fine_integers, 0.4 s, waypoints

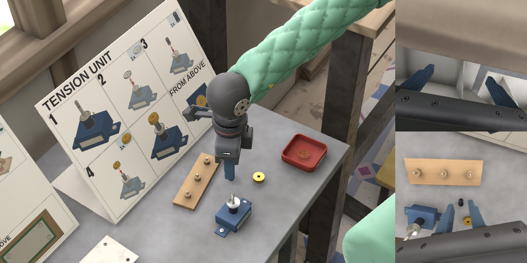R 541 -233 41, 0 0 -100, 44 -90 0, 30. L 913 138 196, 0 0 -100, 0 -100 0, 110. Camera 35 500 1096, 43 -54 -73, -81 -58 -5
54056,-23325,4088,-30598,-7064,0,3000,91304,13848,19579,-31392,-12,33,11000

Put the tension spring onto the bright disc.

54056,-23274,2127,-30612,-7076,-32,3000,91293,13895,19580,-31402,-13,15,11000
